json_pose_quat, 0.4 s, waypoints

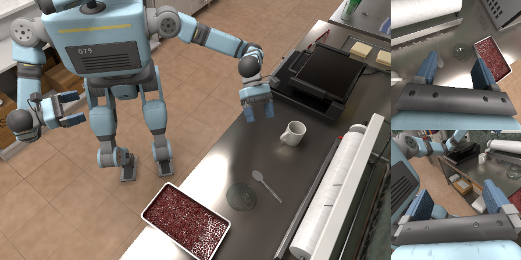R 465 -54 378, -29 95 -7, 96 29 -5, 94. L 574 552 344, 80 10 -59, 19 -98 8, 65. Camera 1101 253 1023, -59 8 -80, 15 99 0
{"right": {"position": [0.465, -0.054, 0.378], "rotation": [0.558, -0.450, -0.576, -0.392], "gripper": 0.094}, "left": {"position": [0.574, 0.552, 0.344], "rotation": [0.007, -0.886, -0.102, -0.451], "gripper": 0.065}}

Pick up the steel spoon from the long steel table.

{"left": {"position": [0.636, 0.592, 0.228], "rotation": [0.032, -0.923, -0.164, -0.346]}}
